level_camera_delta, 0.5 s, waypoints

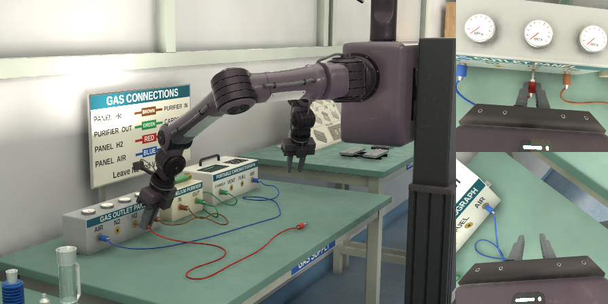R 236 469 2298, -9 91 41, 98 0 21, 31. L -231 520 1780, -36 91 22, 53 0 85, 14. Base. Camera 1307, 0 17 98, 100 0 0

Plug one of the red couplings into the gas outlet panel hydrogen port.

R501500500 L478497513501500501486 B500500500
